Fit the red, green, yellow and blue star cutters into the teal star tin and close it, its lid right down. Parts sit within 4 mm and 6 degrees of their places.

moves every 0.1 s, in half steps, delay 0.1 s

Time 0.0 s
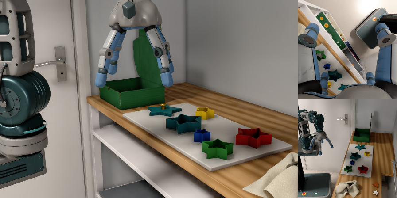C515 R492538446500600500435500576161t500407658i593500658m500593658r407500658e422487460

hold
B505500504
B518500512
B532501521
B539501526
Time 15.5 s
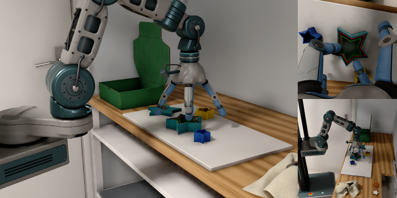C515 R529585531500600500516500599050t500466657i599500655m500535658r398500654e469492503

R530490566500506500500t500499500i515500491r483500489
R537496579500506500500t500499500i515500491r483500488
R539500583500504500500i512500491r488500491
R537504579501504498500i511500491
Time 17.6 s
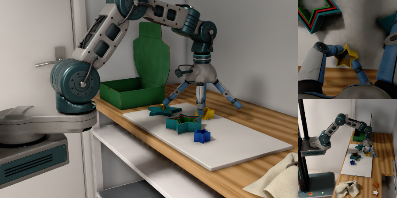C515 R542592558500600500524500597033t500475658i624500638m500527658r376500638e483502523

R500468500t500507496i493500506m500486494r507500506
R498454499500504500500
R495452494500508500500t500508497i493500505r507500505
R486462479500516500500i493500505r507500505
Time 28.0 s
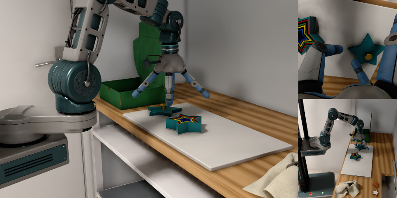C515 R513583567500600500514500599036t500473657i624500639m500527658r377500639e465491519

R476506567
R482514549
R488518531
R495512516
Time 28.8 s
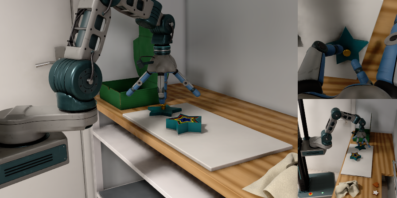C515 R510587577500600500514500599036t500473657i624500638m500527658r376500638e465493527

R501514498t500504501m500494500
R501528498
R501532498t500505500
R500524500t500506500m500494500
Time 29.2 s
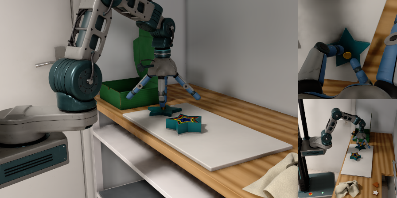C515 R510591576500600500514500599026t500477658i624500638m500522658r376500638e467494528

Rt500506500m500494500
Rt500506500m500494500
Rt500506499m500499499
R500498500t500503498m500495497
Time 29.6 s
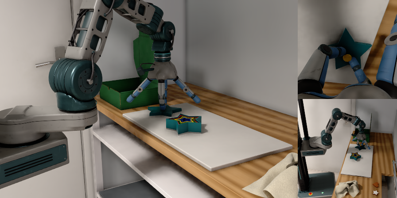C515 R510592576500600500514500599018t500482658i624500638m500519659r376500638e467494529

R500484500t500505497i498500502m500489495r502500502
R500468500t500507496i494500505m500484492r506500505
R501454496501496498500i493500506m500486493r507500506
R503452490500494500500t500508496i493500506m500487494r507500506
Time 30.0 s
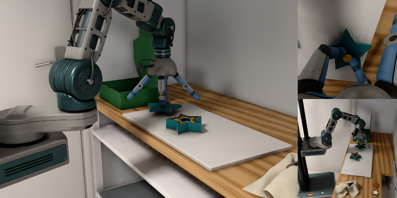C515 R510587576500600500513500599015t500483657i619500642m500517657r381500642e465493527

R511460470500490500500i493500505r507500505
R518476448500484500500i493500505r507500505e499496456
R523488424500482500500i493500505r507500505
R527496410500482500500i493500505r507500505
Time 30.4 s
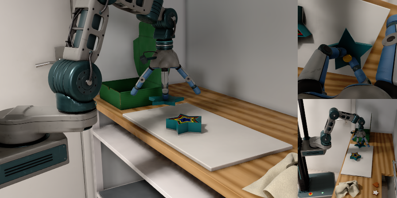C515 R513581566501600501503499600015t500483657i611500649m500517657r389500649e464491518

R531500405499482502500i493500505r507500505
R532500403499482502500i496500502r504500502
R533500402500482500500i499500500r500500499
R531500405500482500500i503500498r496500498
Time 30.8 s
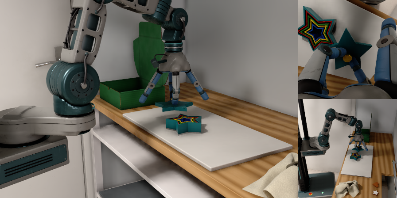C515 R520581543500600501488499599015t500483657i605500652m500517657r394500652e464490507

R526502414500484500500i502500498r498500499
R522504426500484500500i498500501r503500502
R517506445498484499500r501500500
R513508464498486499500i495500503r499500499
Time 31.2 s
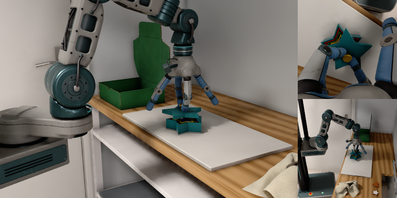C515 R525582529500600501476499597015t500483657i605500652m500517657r394500652e464490500

R505506484r500500499
Rr504500502
R500500500r506500503
Rr507500504
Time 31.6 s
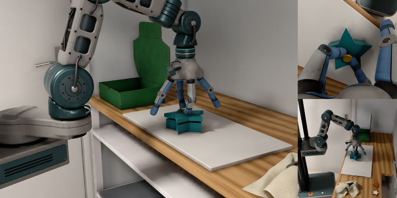C515 R525583528500600501474500597015t500483657i602500654m500517657r396500653e464490499

hold
R500502500500498500500
R499506502500496500500
R499508502
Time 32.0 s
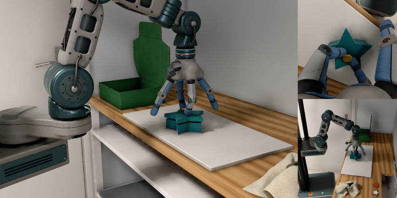C515 R525583528500600500473500596015t500483657i602500654m500517657r401500656e465491499

R500510503
R500510500
R500512500
R498510499
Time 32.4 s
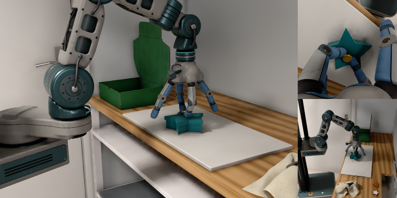C515 R525586528500600500472500596015t500483657i602500654m500517657r401500656e466491500

R500510500
R500508500
R500500500
hold
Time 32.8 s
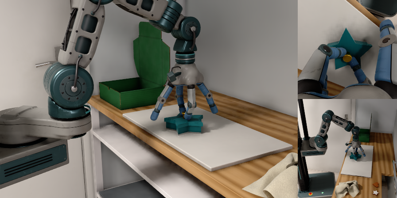C515 R525587528500600501472499596014t500483657i602500654m500517657r401500656e466491500

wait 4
R500498500t500507497m500489494
Rt500503499m500495498
R502496501t500499500m500501500
R500492500t500497500m500503500
R500476500t500496500m500504500
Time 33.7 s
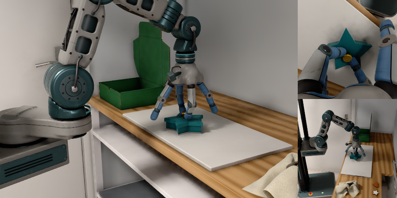C515 R525586528500600500472500596018t500481657i602500654m500519658r401500656e466491500

R498456499t500487500i508500495m500513500r490500495
R491434498t500484499i513500492m500517499r485500491
R485420496t500488500i517500488m500512500r482500488
R478420493t500495500i514500489
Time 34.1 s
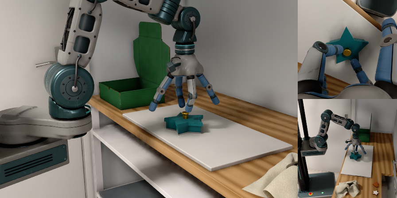C515 R524576528501600501472500596045t500468657i611500649m500532657r391500650e460489498

R472428491i508500494
R472446494i506500495r494500495
R480464497r495500495
R490484500r495500495
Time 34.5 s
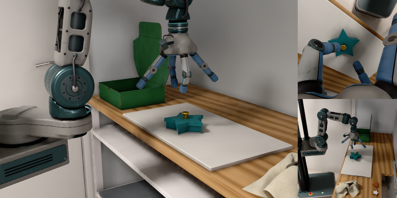C515 R518561526501600501472500596050t500465657i623500639m500534658r379500641e453487495

R496496499
Ri501500499
hold
hold
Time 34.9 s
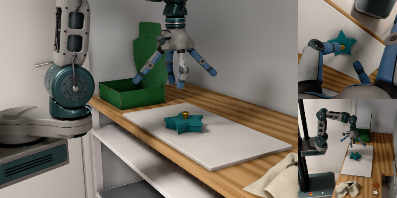C515 R518561526500600500472500596050t500465657i624500639m500534658r376500638e453487495

hold
hold
hold
hold
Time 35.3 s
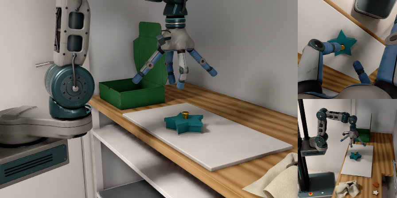C515 R518561526500600500472500596050t500465657i624500638m500534658r376500638e453487495

hold
hold
hold
hold
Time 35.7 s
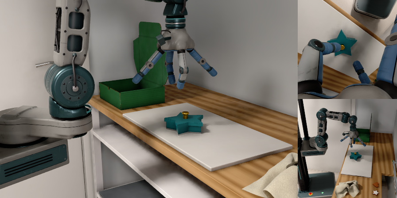C515 R518561526500600500472500596050t500465657i624500638m500534658r376500638e453487495

done
